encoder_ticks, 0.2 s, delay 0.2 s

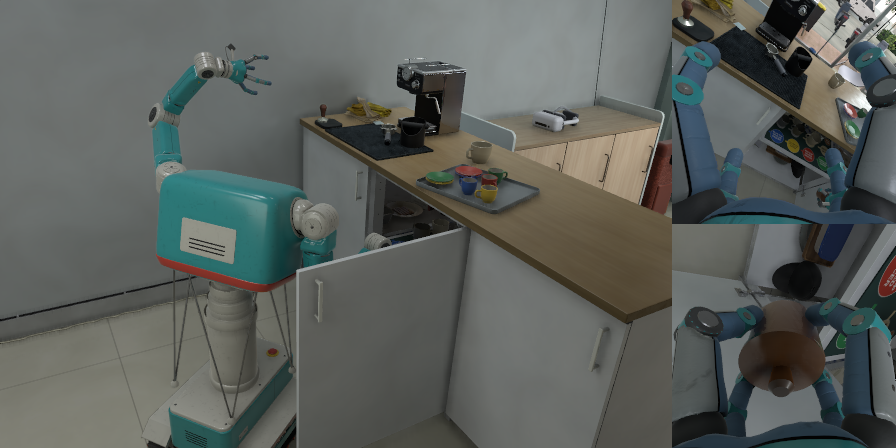R joints 7 1 31 139 1 -103 34, 355 -463 548, 41 -28 -87, 39 -81 45, 48, tips 0 -30 123, 31 0 123, 0 31 123, -32 0 123. L joints 115 68 -27 108 -103 82 30, 488 163 1180, 84 -48 -24, 9 -31 95, 120, tips 0 67 123, 66 0 123, 0 -66 123, -67 0 123. Torso joints 158. Base. Camera -1347 -959 1618, 83 36 -43, 41 -91 3
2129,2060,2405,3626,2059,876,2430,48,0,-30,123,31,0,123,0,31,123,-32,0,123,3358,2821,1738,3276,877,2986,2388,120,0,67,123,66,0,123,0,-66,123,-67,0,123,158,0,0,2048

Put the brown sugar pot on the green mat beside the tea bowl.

2131,2062,2405,3623,2059,876,2429,33,0,-17,118,12,3,116,0,11,115,-12,3,116,3357,2819,1736,3274,875,2984,2387,120,0,67,123,67,0,123,0,-67,123,-66,0,123,158,58,0,2011
